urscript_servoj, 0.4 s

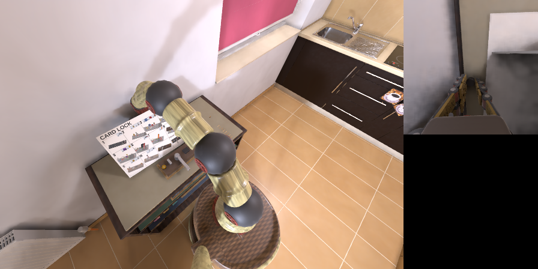R joints -14 41 27 65 1 40 91, 741 177 35, 10 3 -99, -97 -21 -10, 22. Torso joints 257. Base. Camera 42 160 904, 47 -27 -84, -49 -87 1
servoj([-0.2405, 0.7143, 0.4767, 1.1417, 0.0105, 0.7019, 1.5858])
rq_move(212)
set_torso([0.257])
set_base([0.000, 0.000, 0.0000])

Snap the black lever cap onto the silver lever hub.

servoj([-0.2408, 0.6445, 0.4537, 1.1678, 0.0096, 0.7685, 1.5872])
rq_move(230)
